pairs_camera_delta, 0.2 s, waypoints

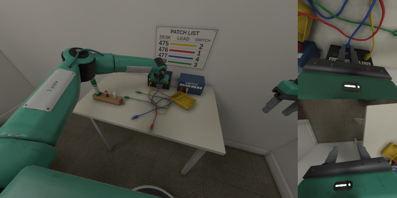R 493 46 424, 0 73 69, -98 -13 13, 60. L 77 -88 789, 10 44 89, -96 -20 21, 12. Camera 531, 0 -72 -69

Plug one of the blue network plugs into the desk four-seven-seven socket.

R: position x=+0 y=+0 z=+0 | L: position x=+1 y=-6 z=+4 rotation rx=+0.0 ry=+1.0 rz=+0.4 grip=-12
